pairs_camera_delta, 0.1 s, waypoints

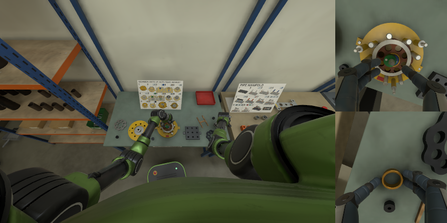R 486 122 1070, -2 51 86, -85 45 -28, 46, tips 0 -30 144, 12 32 147, -12 33 147. L -3 113 990, 0 50 87, 94 -29 17, 43, tips 0 30 145, 12 -29 147, -12 -29 147. Base. Head -11 60. Camera 1827, 0 -50 -87

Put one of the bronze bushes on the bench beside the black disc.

R: position x=+1 y=-12 z=-21 grip=+20 thumb thumb_x=+0 thumb_y=-15 thumb_z=+1 index index_x=+0 index_y=+13 index_z=+0 middle middle_x=+0 middle_y=+12 middle_z=+0 | L: position x=+0 y=+10 z=+17 grip=-1 thumb thumb_x=+0 thumb_y=+0 thumb_z=+0 index index_x=+0 index_y=-1 index_z=+0 middle middle_x=+0 middle_y=-1 middle_z=+0 | base forward=+0 left=+0 turn_left=+0.0 | head pan=+0.4 tilt=+0.0
